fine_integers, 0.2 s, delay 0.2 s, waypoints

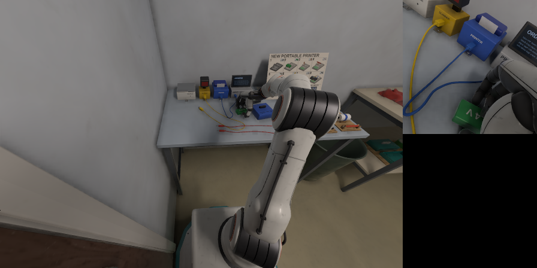R 720 -145 2, -4 16 -99, 97 24 0, 28, tips 23 32 154, 23 101 156, 9 62 106, -14 57 93, -30 55 85. Base. Camera 21 151 562, 68 -4 -73, -5 -100 0
71966,-14511,236,-18560,-23600,-1566,2817,2330,3200,15430,2327,10091,15629,871,6205,10568,-1433,5738,9349,-3011,5536,8469,0,0,0

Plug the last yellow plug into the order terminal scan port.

71928,-14461,300,-18655,-23509,-1579,2661,2330,3441,15431,2325,9942,15626,868,6206,10579,-1448,5757,9262,-2959,5528,8482,30,9,3
